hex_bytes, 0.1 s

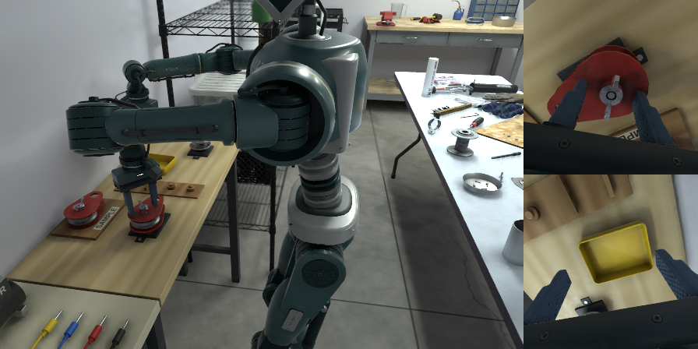R -388 526 1191, 0 100 0, -95 0 32, 100. L -318 591 872, 1 100 0, -79 1 -62, 54. Base. Camera 669, 0 49 87, 100 0 0

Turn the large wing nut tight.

80080080080080080016F75879C7B58027FE71D827800800800
